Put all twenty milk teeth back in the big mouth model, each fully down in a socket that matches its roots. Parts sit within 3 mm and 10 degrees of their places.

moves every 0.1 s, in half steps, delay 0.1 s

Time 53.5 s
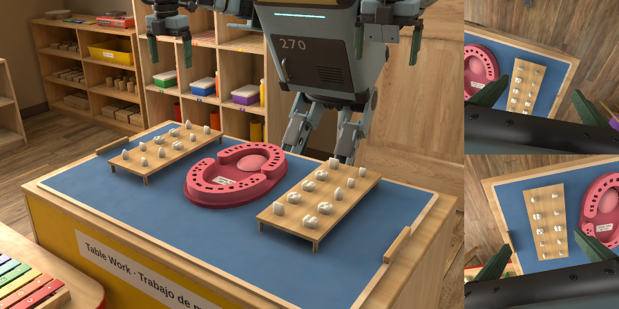C525 R457584567500600500583500444110e439541641 L583572508500600499582500443110e651515545

hold
B502502499
B509508498
B517515495
B525522493
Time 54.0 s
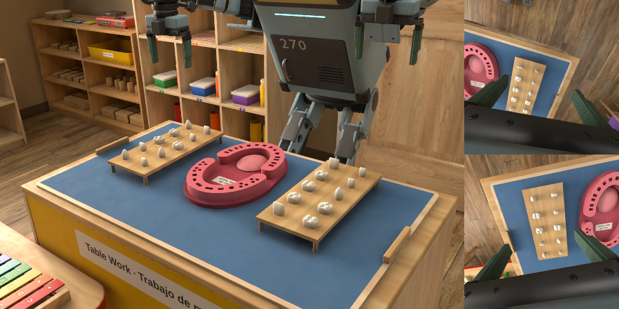C525 R456584563500600499582500443110e440541637 L583571504500600499582500443110e651515539

B531528492
B535531491
B536531490
B534530490
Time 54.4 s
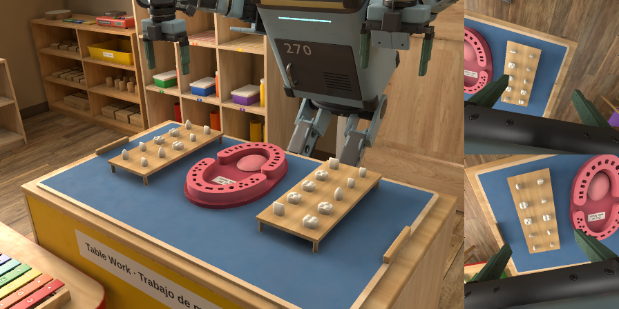C525 R456584546500600500581500441110e441541621 L581572483500600499580500441110e650515517

B530527492
B525522493
B517515495
B509508497
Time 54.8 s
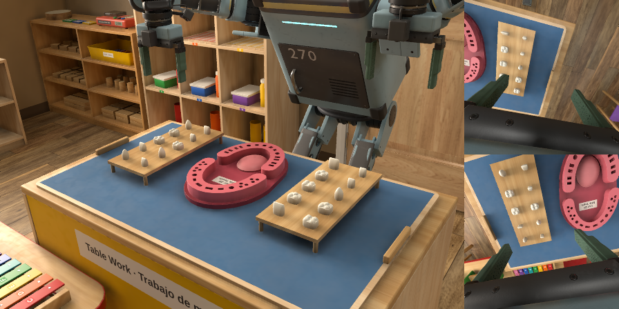C525 R456584533500600500579500439110e443541609 L579572467500600500579500439110e649515501

hold
hold
hold
hold
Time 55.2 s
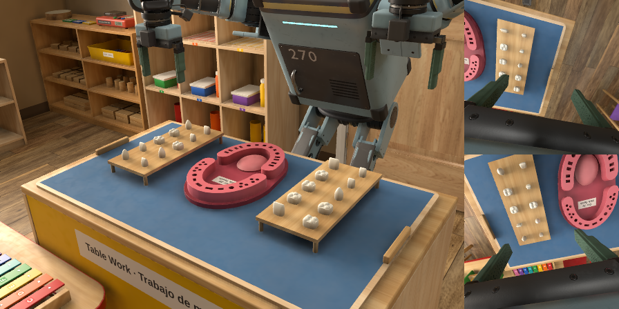C525 R455584534500600500579500439110e443541609 L578571468500600499579500439110e648515500

hold
hold
hold
R504502506500508500460
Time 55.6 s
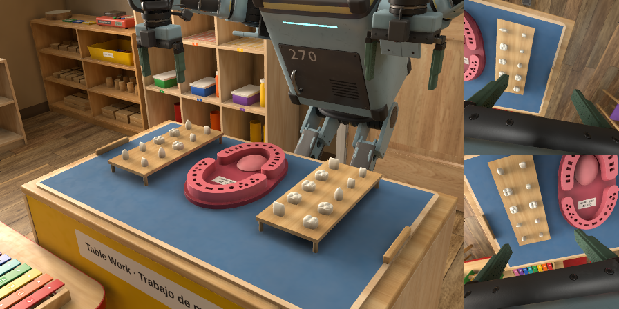C525 R455584533500600500579500439110e443541609 L578571468500600499579500439110e648515500

R508504514500516500460
R515510524500530500460
R521518533500542500460
R523530541500550500460
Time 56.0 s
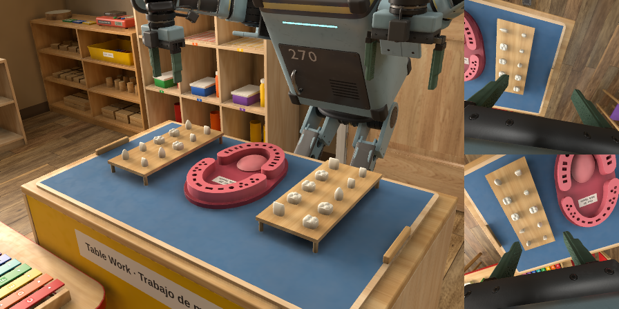C525 R459586538500600500564500423059e441542613 L578572467500600499579500439110e648515500

R526536545500554500469
R528542545500556500500
R528548545500556498500e489510534
R528552543500556498500
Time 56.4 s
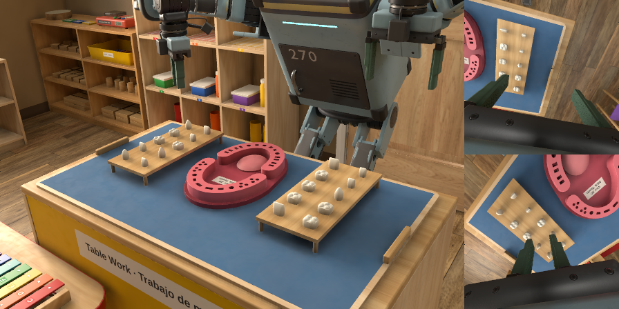C525 R465596548500600500527500404028e438544621 L578572467500600500579500439110e648515500

R526554543500556500500
R528560545500556500500
R528564545500556500500
R528568545500556500500
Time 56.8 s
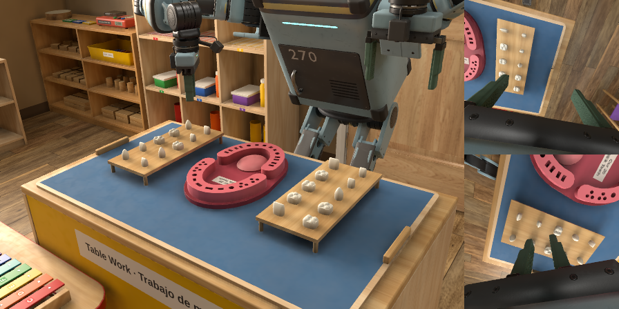C525 R471609558499600500485499401028e436549627 L578571467500600499579500439110e648515500

R526568543500556498500e495524522
R525568541500554498500
R523562537500548500500
R517548527500534500500
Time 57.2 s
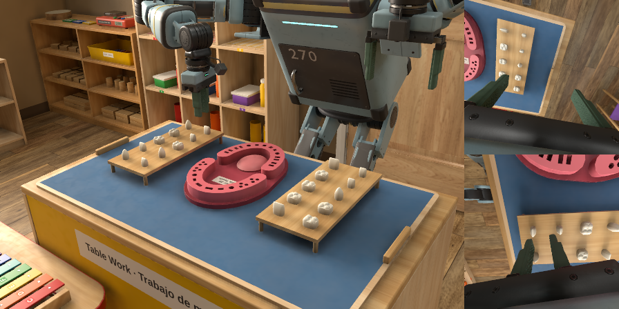C525 R476623567500600500447500415028e435556632 L578572468500600499579500439110e648515500

R509530518500522500500
R504514508
hold
R500498500500500500500
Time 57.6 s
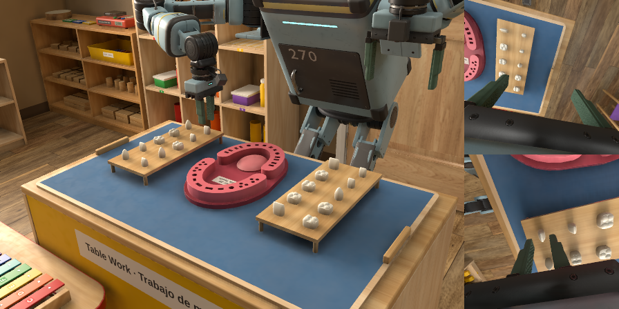C525 R478628570500600499439500421028e434558632 L578572467500600499579500439110e648515500

R500498500
hold
L502500500
L506500498
L514500496
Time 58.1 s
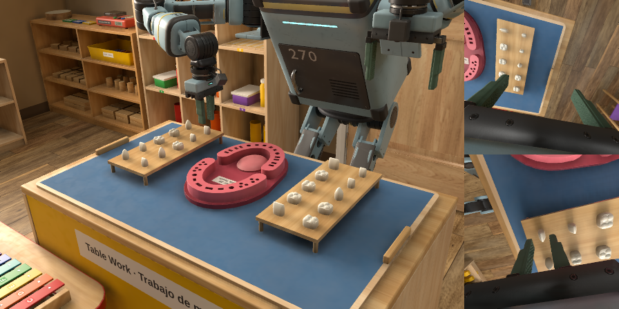C525 R478627570500600499439500421028e434558633 L579572467500600499579500439110e649515500

L520500493500498500500
L528502493e522504509
L534504491498498502500e526504513
L538504491498496502500e533508515
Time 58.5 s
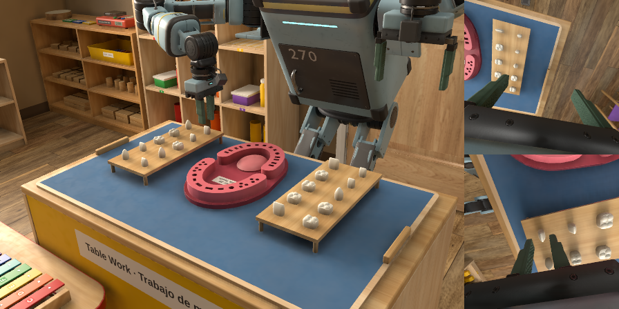C525 R478627570500600499439500421028e434558633 L585572466499600499580500440110e654516502

L544506492500496502500e534514513
L548510492500498502500e539518515
L548514494500498502500e541520515
L548518496502498504500e543526515
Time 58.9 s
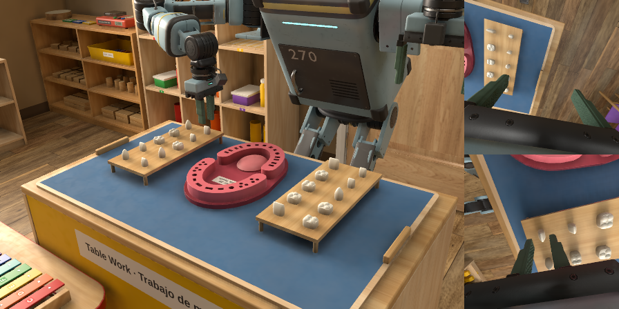C525 R478627570500600499439500421028e434558633 L595574464497600499581502442110e662520505

L548522498504500504500e543530515
L546528502504502506500e541536515
L542532505504504506500e541540515
L536536509506506506500e538548511
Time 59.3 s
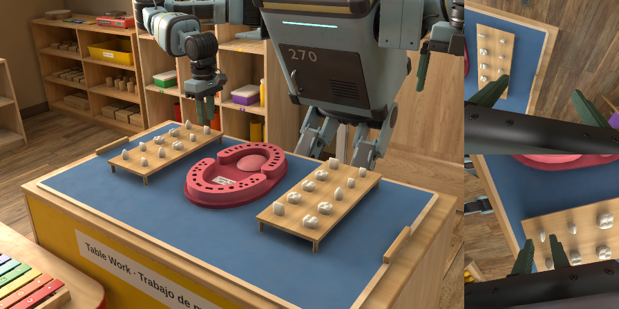C525 R478627570500600499439500421028e434558633 L605580464492600502580507441110e672529508

L526542513506508508500e534552509
L517546515506510508500e530554507
L507548520506512510500
L497550522508516510500e518564497
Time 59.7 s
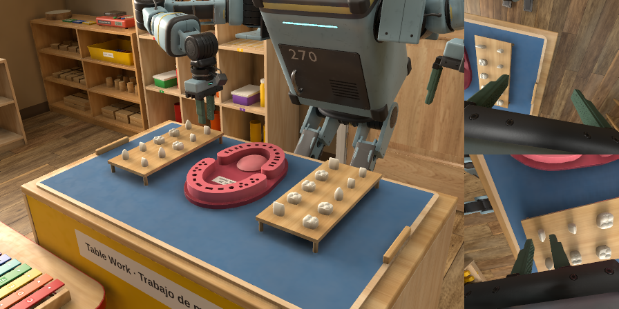C525 R478627570500600499439500421028e434558633 L609590468486599508575516435110e679541510

L487550524508520510500e508562492
L475550527506524510500e502562488
L463546531504528512500e493566480
L453542534504530510500
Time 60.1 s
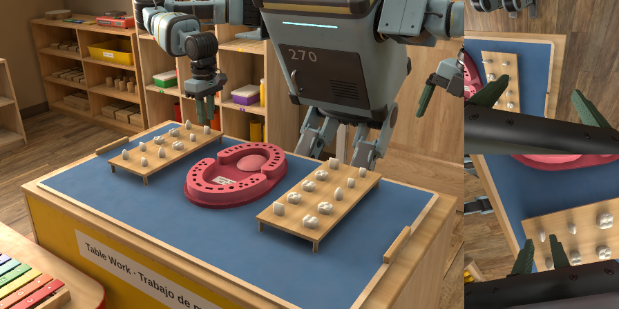C525 R478627570500600499439499421028e434558633 L604601474480597516560525424110e679556507

L445538534502532510500e477560471
L441534536500534510500e469548471
L437524538498536510500e463542469
L437520540498538508500e459536467
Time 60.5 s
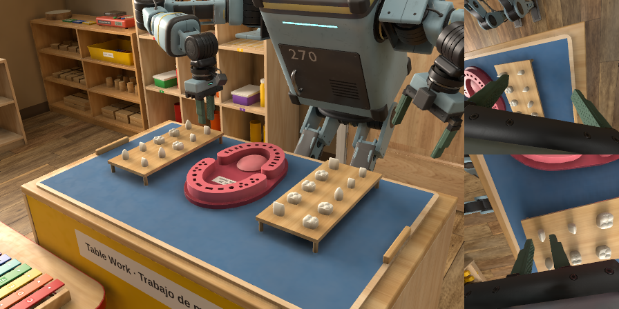C525 R478627570500600500439500421028e434558632 L591608482478595522536529411110e672568501

L435516540496540506500e455530466
L435512540494540504500e449524464
L441506540492540504500e447516466
L445504538490540504500e445508468
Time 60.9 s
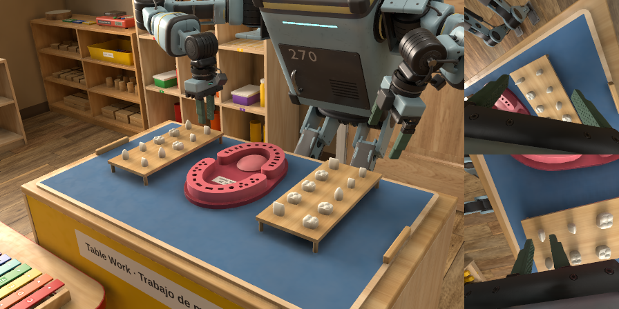C525 R478627570500600500439500421028e434558632 L577611491482595524506525403110e661573493

L449502538488540502500e447500470
L453498536488538500500e445492470
L459498531488536498500e445488472
L465498529486534498500e449482476
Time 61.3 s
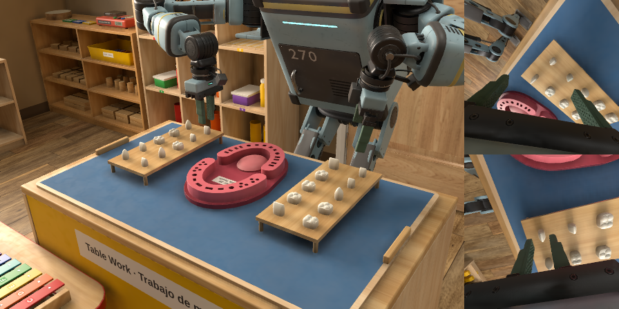C525 R478627570500600500439500421028e434558632 L566611498488597519477516404110e649572486

L471496525486532498500e453480480
L477496523486530496500e455482484
L481496519486528496500e459476485
L483496517488524496500e468476487
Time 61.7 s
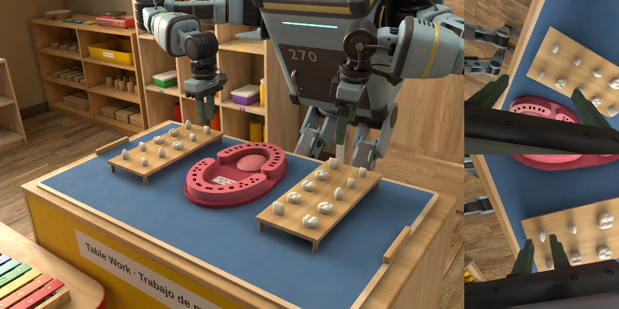C525 R478627570500600499439499421028e434558633 L561610503494599510455506411110e639567482

L486498514490520496500e468480491
L490496510490518496500e476480493
L494498506490516496500e478482495
L494500504492512496500
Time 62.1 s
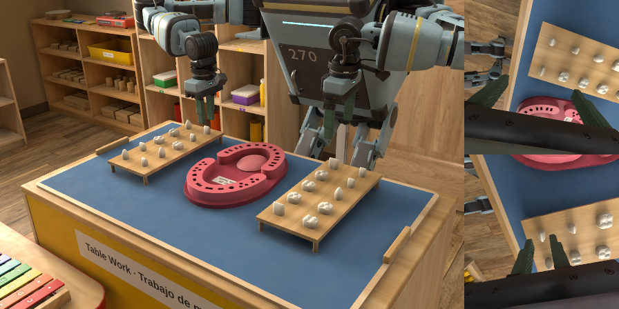C525 R478627570500600500439500421028e434558633 L558610506498600503443501418110e633563480

L494498504494508498500e488488496
L498498504498506500500
hold
L500500500500500500500
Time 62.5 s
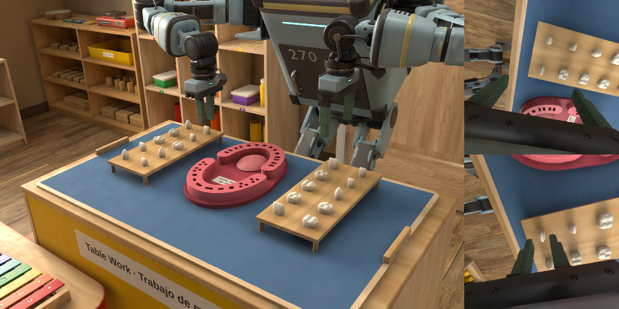C525 R478627570500600499439499421028e434558633 L558609507499600500439499421110e631561480

hold
hold
R500510500 L500508500500500500460
R500522500 L500520500500500498460
R500528500 L498550500500500498460
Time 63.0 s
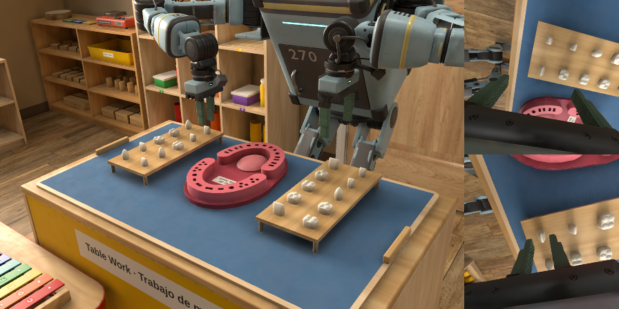C525 R478630570500600499439500421028e434559632 L558612507500600500439500420096e630562480

R500528500 L498574500498500500460
R500524500e502508494 L500572500498502500460
R500520500e500500496 L500554500500502500460
R500514500e500502498 L500530500
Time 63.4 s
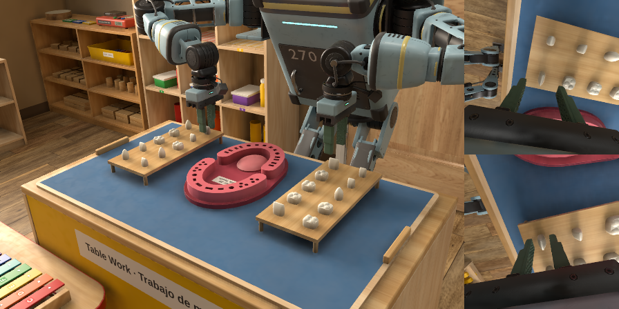C525 R478635570500600500439500421028e434561631 L557626506500600499439499421039e630569480

R500510500500500498479
hold
hold
hold
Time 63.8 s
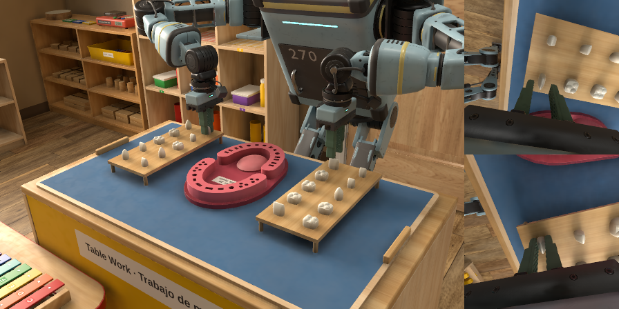C525 R478636570501600500439500421012e434562631 L557627506500600499439499421028e630569481

R500498500
R500486500
R500470500
R500458500
R500452498
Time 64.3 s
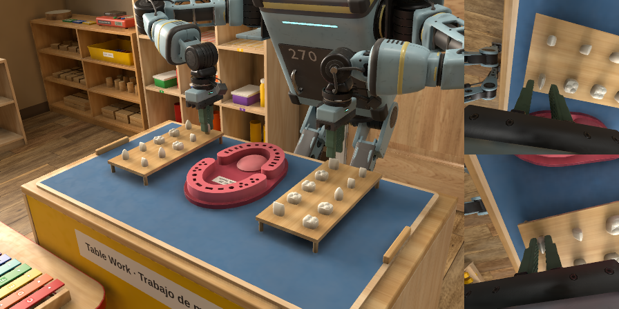C525 R478632570501600499439500421012e434559632 L557627506500600499439499421028e630569481

R499452484502504500500
R499456466502510500500
R496466434500518500500
R495476404500524500500e515482421
